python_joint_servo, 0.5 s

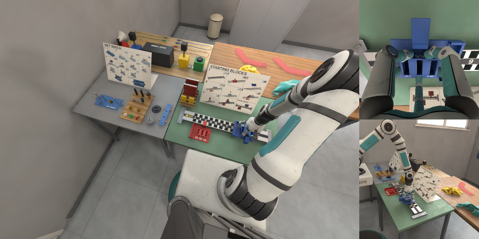R joints 18 40 121 -1 19 -51, 467 -134 90, 0 0 -100, 83 55 -1, 62, tips 0 -32 146, 29 -10 146, 29 41 146, -20 27 147, -46 -15 146. Torso joints 799. Base. Camera 4 204 925, 44 13 -89, 29 -96 0
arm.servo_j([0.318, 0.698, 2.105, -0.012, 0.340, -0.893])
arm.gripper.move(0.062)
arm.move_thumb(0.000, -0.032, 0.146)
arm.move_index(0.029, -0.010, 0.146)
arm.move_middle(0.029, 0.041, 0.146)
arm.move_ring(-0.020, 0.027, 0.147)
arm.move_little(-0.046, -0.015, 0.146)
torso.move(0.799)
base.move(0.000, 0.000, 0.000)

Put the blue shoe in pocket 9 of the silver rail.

arm.servo_j([0.177, 0.873, 1.741, -0.018, 0.525, -0.769])
arm.gripper.move(0.046)
arm.move_thumb(0.000, -0.016, 0.139)
arm.move_index(0.013, 0.004, 0.137)
arm.move_middle(0.013, 0.020, 0.139)
arm.move_ring(-0.005, 0.005, 0.134)
arm.move_little(-0.022, -0.006, 0.138)
